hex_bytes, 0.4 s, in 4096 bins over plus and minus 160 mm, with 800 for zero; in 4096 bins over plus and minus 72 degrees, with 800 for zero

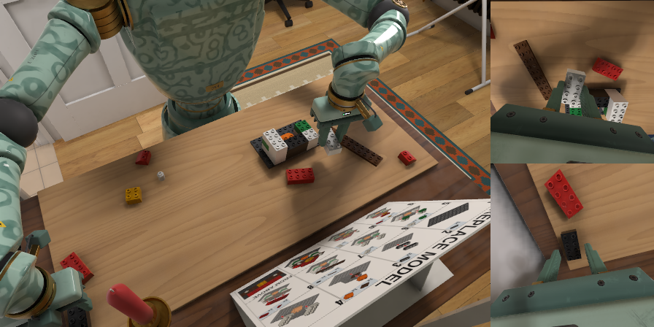R -308 629 117, 0 100 1, 91 0 42, 46. L 200 596 483, 0 100 -1, -96 0 -27, 30. Base. Camera 1470, 0 82 57, 100 0 0

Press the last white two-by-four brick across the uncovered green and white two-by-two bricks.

80080080080080080094150391C7B98008046BBFDE800800800
